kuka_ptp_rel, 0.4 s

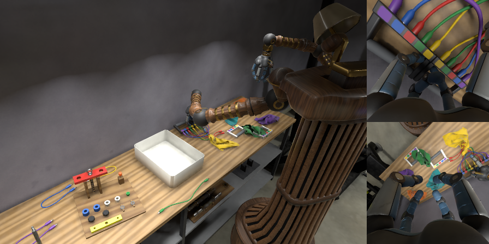R joints 22 105 -76 108 108 -98 54, 547 47 486, 0 0 -100, 81 58 0, 44, tips 0 -32 178, 31 0 179, 0 31 178, -32 0 179. L joints 63 63 -90 83 59 -83 48, 721 486 44, 8 4 -100, -88 -46 -9, 105, tips 0 150 153, 26 0 181, 0 26 114, -21 1 177. Torso joints 399. Base. Camera -899 1093 1170, 80 -26 -54, -28 -96 5

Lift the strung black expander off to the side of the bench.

R: PTP_REL {A1 0.04, A2 -0.05, A3 -0.05, A4 0.14, A5 -0.06, A6 0.07, A7 0.07}
R: GRIP(43.6)
L: PTP_REL {A1 2.18, A2 1.94, A3 -0.65, A4 7.48, A5 1.66, A6 -2.73, A7 0.75}
L: GRIP(105.2)
L: SET_ring({ring_x -1.2, ring_y 0.4, ring_z 1.0})
SET_torso({t1 1.1})
